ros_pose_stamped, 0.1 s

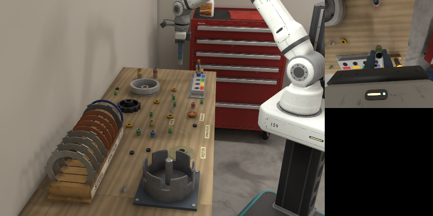R 14 -611 124, 0 -1 -100, -85 -53 1, 20. Base. Camera 1360 407 666, -69 -58 -44, -64 76 0
pose: {position: {x: 0.0137, y: -0.6108, z: 0.1237}, orientation: {x: 0.875, y: -0.485, z: 0.001, w: 0.005}}
gripper: {position: 0.0203}
base: {forward: 0.0000, left: 0.0000, turn_left: 0.000}

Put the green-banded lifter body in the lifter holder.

pose: {position: {x: 0.0205, y: -0.5528, z: 0.1265}, orientation: {x: 0.875, y: -0.485, z: 0.001, w: 0.003}}
gripper: {position: 0.0003}
